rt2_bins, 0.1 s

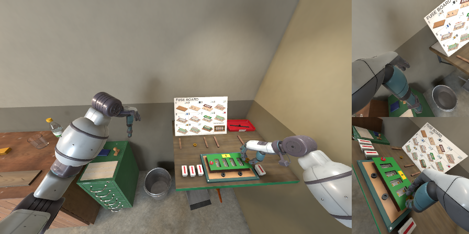R 563 -380 78, -1 -1 -100, 77 64 -1, 14, tips 21 42 153, 34 74 155, 9 78 154. L 649 299 210, 0 0 -100, -100 0 0, 119, tips 21 13 152, 30 -130 154, 6 -130 154. Base. Camera 141 7 682, 79 6 -61, 8 -100 0

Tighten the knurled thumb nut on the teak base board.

0 128 129 128 128 128 109 255 128 129 128 128 128 128 128 128 128 128 128 128 128 128 128 0 128 128 128 128 128 128 128 128 128 128 128 128
